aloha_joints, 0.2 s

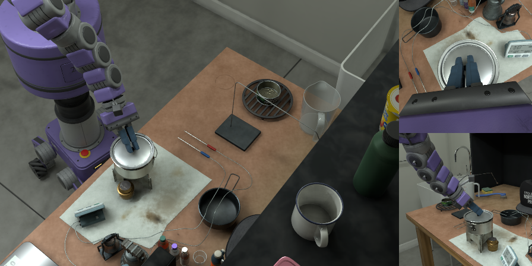R joints 7 12 20 34 15 -13 131, 582 -98 1030, 67 -12 -73, -19 -98 0, 10. Torso joints 199. Base. Camera 1352 -549 2306, -43 40 -81, 66 75 2
[0.123, 0.205, 0.353, 0.594, 0.262, -0.231, 2.288, 0.11, 0.199, 0.000, 0.000, 0.000]

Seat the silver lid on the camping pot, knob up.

[0.121, 0.209, 0.359, 0.594, 0.250, -0.234, 2.286, 0.00, 0.199, 0.000, 0.000, 0.000]
